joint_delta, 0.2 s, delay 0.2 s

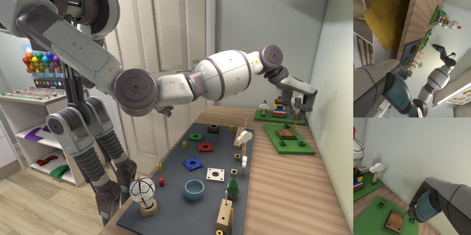R joints 56 5 -43 65 9 -66 38, 887 33 113, 9 -1 -100, 100 2 9, 0, tips 22 49 153, 25 69 154, 9 56 79. L joints -33 19 0 119 128 -44 40, 319 127 146, 30 -72 62, -69 29 66, 119, tips 21 14 152, 30 -130 154, 6 -130 154. Torso joints 563. Base. Camera 632 -689 415, -26 88 -40, 96 25 -7

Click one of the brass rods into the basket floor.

R494499495497485511506500t501505498i501494498m500500500 Lt500500500 B500500500
